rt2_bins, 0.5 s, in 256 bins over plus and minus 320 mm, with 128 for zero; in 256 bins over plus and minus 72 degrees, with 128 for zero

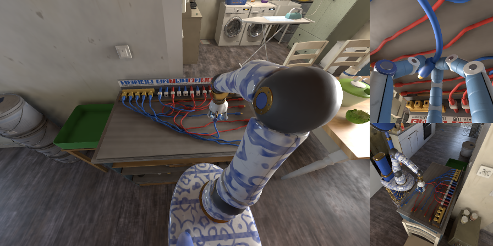R 450 -71 112, 12 -19 -97, 78 62 -2, 11, tips 0 -17 145, 11 8 142, 1 10 139. Base. Head -4 53. Camera 14 146 651, 60 -4 -80, -7 -100 0

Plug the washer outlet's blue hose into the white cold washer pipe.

0 143 179 131 128 128 167 189 128 127 130 129 128 131 127 129 131 128 128 128 128 128
